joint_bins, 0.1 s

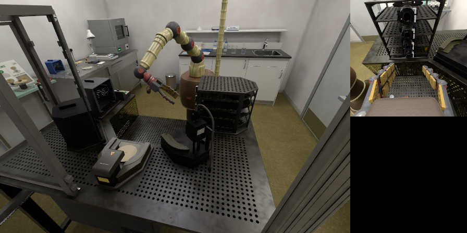R joints 4 52 -4 78 46 84 -132, 689 148 392, -27 74 -62, 94 34 -1, 85. Torso joints 249. Base. Camera 1482 682 882, -69 -46 -55, -54 84 -4

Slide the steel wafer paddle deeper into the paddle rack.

128 128 128 128 128 128 128 164 128 128 128 128
